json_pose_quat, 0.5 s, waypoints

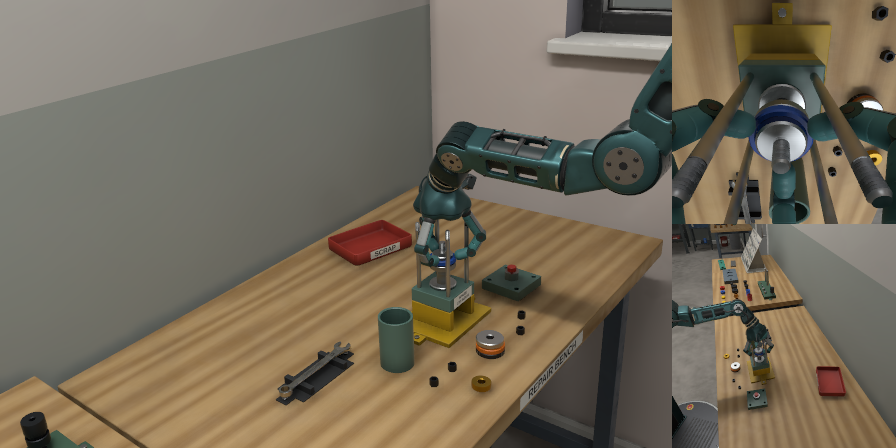R 483 218 130, 0 0 -100, -100 0 0, 42, tips 0 -32 137, 24 14 137, -25 14 136. Base. Camera -562 748 729, 87 -28 -41, -33 -94 -7
{"arm": {"position": [0.483, 0.218, 0.130], "rotation": [0.001, 0.708, -0.706, 0.000], "gripper": 0.042, "thumb": [0.000, -0.032, 0.137], "index": [0.024, 0.014, 0.137], "middle": [-0.025, 0.014, 0.136]}, "base": [0.000, 0.000, 0.000]}

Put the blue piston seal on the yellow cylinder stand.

{"arm": {"position": [0.484, 0.218, 0.112], "rotation": [0.003, 0.707, -0.707, -0.001], "gripper": 0.028, "thumb": [0.000, -0.022, 0.133], "index": [0.011, 0.006, 0.128], "middle": [-0.012, 0.006, 0.128]}}
